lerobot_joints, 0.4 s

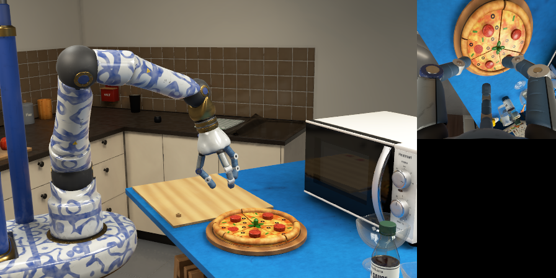R joints -79 -33 -80 121 -47 56 57, 438 -149 162, 27 -12 -96, 76 -58 29, 59, tips 0 -38 147, 32 19 146, -32 18 147. Torso joints 587. Base. Camera -160 -1321 579, 41 88 -22, 90 -43 -2
{"j1.pos": -79.4, "j2.pos": -32.6, "j3.pos": -80.0, "j4.pos": 121.1, "j5.pos": -47.5, "j6.pos": 56.4, "j7.pos": 57.4, "grip.pos": 41, "thumb_x.pos": 0.0, "thumb_y.pos": -37.9, "thumb_z.pos": 146.6, "index_x.pos": 32.3, "index_y.pos": 18.5, "index_z.pos": 146.4, "middle_x.pos": -32.3, "middle_y.pos": 18.5, "middle_z.pos": 146.6, "t1.pos": 586.6, "forward.pos": 0.0, "left.pos": 0.0, "turn_left.pos": 0.0}

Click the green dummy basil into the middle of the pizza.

{"j1.pos": -77.6, "j2.pos": -32.6, "j3.pos": -78.2, "j4.pos": 121.6, "j5.pos": -47.0, "j6.pos": 56.5, "j7.pos": 57.3, "grip.pos": 42, "thumb_x.pos": 0.0, "thumb_y.pos": -38.0, "thumb_z.pos": 146.5, "index_x.pos": 32.4, "index_y.pos": 18.5, "index_z.pos": 146.4, "middle_x.pos": -32.8, "middle_y.pos": 18.6, "middle_z.pos": 146.7, "t1.pos": 586.7, "forward.pos": 0.0, "left.pos": 0.0, "turn_left.pos": 0.0}
